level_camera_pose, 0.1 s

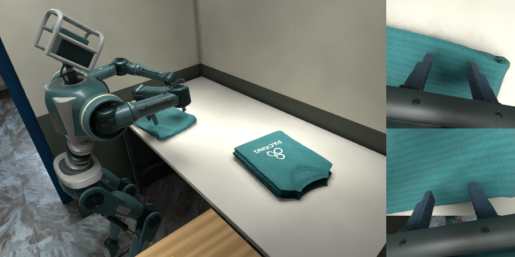R -290 761 1317, 13 96 24, 68 9 -72, 53. L -142 762 1448, 15 96 24, 67 8 -74, 55. Base. Camera 1640, -5 53 84, 100 9 0
R427690579513596524568509428053 L465690612515596524567508426055 B500500500

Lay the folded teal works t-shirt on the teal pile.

R433691573518596523568505427053 L471691606520595524567505426055
